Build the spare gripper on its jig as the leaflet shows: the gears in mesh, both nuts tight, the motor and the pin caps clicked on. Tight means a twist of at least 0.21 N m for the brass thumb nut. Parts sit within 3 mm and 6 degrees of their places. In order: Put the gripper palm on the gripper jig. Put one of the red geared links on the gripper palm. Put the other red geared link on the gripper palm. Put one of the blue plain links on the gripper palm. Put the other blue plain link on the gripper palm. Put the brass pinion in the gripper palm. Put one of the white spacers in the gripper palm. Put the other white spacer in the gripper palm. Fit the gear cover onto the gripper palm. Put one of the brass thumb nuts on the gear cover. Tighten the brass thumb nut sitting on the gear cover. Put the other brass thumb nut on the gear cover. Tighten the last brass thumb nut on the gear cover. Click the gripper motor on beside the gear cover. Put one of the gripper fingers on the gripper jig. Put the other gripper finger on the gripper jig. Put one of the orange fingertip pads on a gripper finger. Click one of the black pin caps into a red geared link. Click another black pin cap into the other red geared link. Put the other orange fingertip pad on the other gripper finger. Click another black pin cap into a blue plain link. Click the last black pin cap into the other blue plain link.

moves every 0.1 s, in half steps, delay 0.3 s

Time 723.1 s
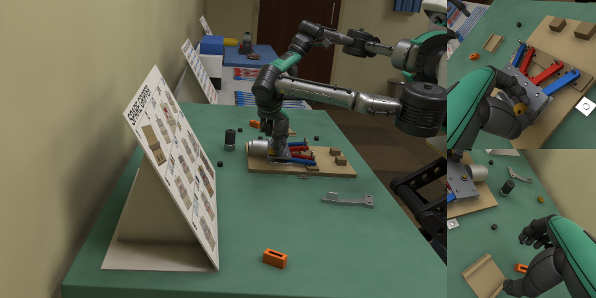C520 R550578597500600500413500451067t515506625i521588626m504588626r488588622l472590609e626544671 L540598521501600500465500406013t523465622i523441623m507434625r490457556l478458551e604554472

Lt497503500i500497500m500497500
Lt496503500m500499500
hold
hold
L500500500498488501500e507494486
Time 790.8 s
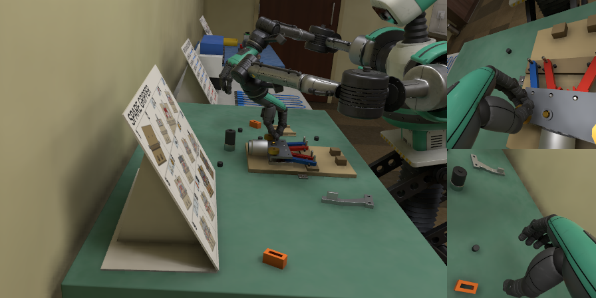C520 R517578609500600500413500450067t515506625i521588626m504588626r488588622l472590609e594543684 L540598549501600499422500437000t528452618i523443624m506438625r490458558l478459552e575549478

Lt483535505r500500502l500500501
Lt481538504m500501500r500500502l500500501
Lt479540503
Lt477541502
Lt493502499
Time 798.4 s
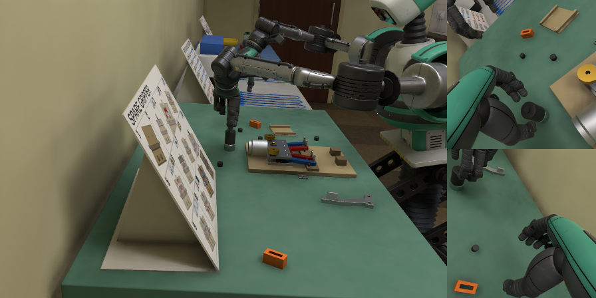C520 R517578609500600500413500450067t515506625i521588626m504588626r488588622l472590609e593544684 L510594550501600499491499400041t515481624i523425625m506426625r491460566l479461559e573545481

hold
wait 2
Lt500495500i500504500m500504500
hold
Lm500504500
Lt500496500i500503500m500504500
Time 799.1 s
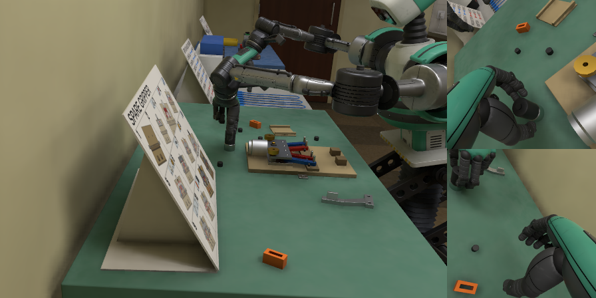C520 R517578609500600500413500450067t515506625i521588626m504588626r488588622l472590609e593544684 L510599550500600499491499400041t515481624i523425625m506426625r491460566l479461559e573548481

Lm500504500
Lt500496500i500503500m500504500
Lt500496500i500503501m500499500
Lt500496500
Lt499500500i500499500m500501500
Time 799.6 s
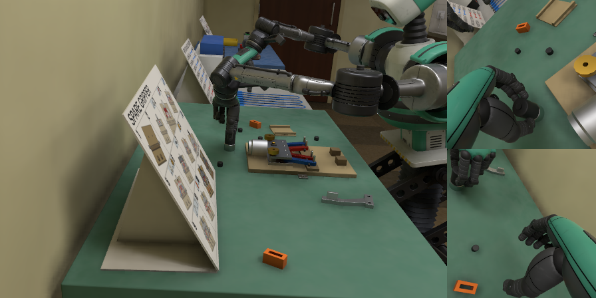C520 R517578610500600500413500450067t515506625i521588626m504588626r488588622l472590609e593544684 L510599550500600499491499400029t515475624i523431625m506432625r491460566l479461559e573548481

Lt500491497i500504498m500506498r500500499l500500499
Lt502480494i499510497m500511497r500500497l501500497
Lt502477492i499512497m500512496
Lt502482495i499508498m500509497r500500497l501499497
Li499508498m499509497r500500497l501500497
Ll500500498
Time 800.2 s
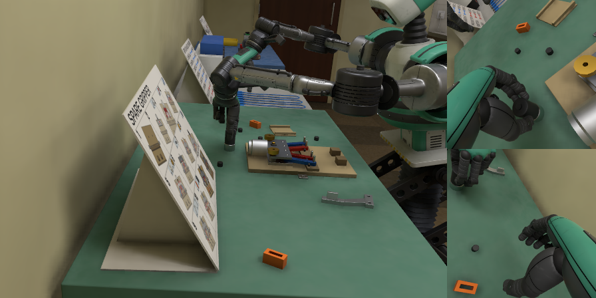C520 R517578609500600500413500450067t515506625i521588626m504588626r488588622l472590609e593544684 L510599550500600499491499400023t515471624i524433625m506433625r491460565l479461558e573548481

Lr499500497l500500498
hold
Lr500500497l500499498
hold
hold
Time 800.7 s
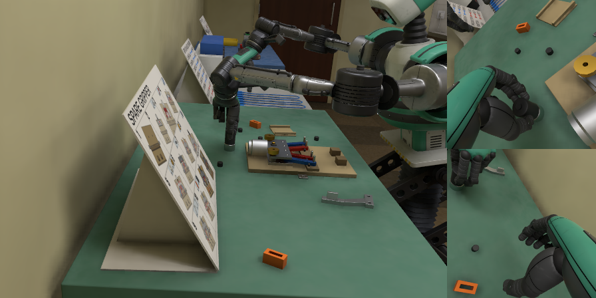C520 R517578609500600500413500450067t515506625i521588626m504588626r488588622l472590609e593544684 L510599550500600499491499400022t516471624i524433625m506433625r490460560l479461554e573548481

L502498499r500499499l500499499
L502494499
L500488500
L501482502r499499499l500499499
L501476502
L502472499e500482500
L502472499t501480493i498510497m500511496r500498499
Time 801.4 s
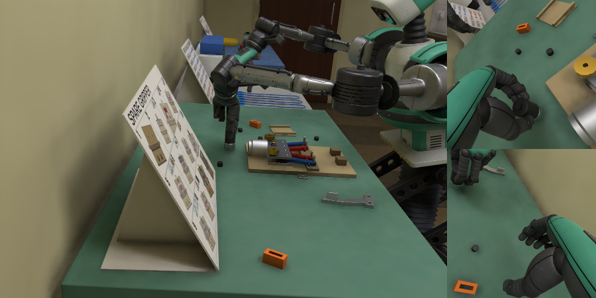C520 R517578609500600500413500450067t515506625i521588626m504588626r488588622l472590609e593544684 L510598550500600499491499400022t516470624i524433625m506433625r490459557l478459552e573548481

L502474499t502477492i498512497m500512496
L501482502t502474490i498513496m500513495
L500490500
hold
hold
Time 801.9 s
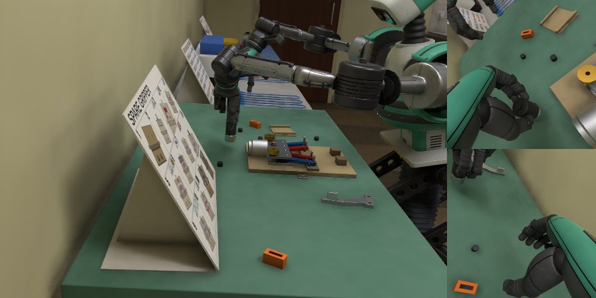C520 R517578609500600500413500450067t515506625i521588626m504588626r488588622l472590609e593544684 L510592550500600499491499400022t516470624i523433625m506433625r490457556l478458551e573545481

hold
L502478499500502500500
L508456499500506500500
L534440488500512500500
L565442475500518500500e526476459
L595458463500520500500e546484433
